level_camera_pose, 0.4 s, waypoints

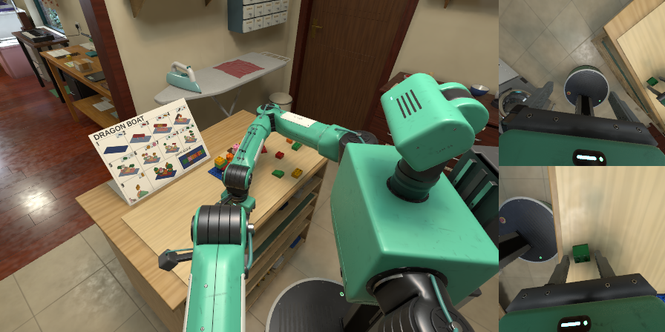R -20 754 589, 1 100 0, -87 1 50, 50. L -35 539 241, 0 100 0, 0 0 100, 110. Base. Camera 792, 2 65 76, 100 -3 0
R495689397501600500413501550050 L491635310500600500500500600110 B500500500

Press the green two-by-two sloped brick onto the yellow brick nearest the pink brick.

R495692397 L491635310501600500500500600110
